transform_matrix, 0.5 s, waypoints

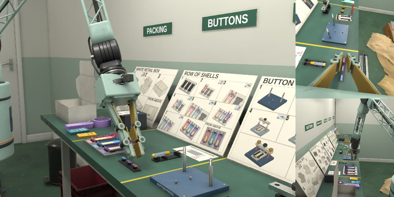R 392 -805 862, 1 -56 -83, -100 -1 0, 16. Camera -4 -1573 1142, 49 86 -15, 87 -50 0
matrix: 0.009 -1.000 0.008 0.392 -0.828 -0.012 -0.561 -0.805 0.561 -0.002 -0.828 0.862; gripper: 0.016

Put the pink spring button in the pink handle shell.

matrix: 0.008 -1.000 0.007 0.393 -0.827 -0.011 -0.562 -0.805 0.562 -0.001 -0.827 0.840
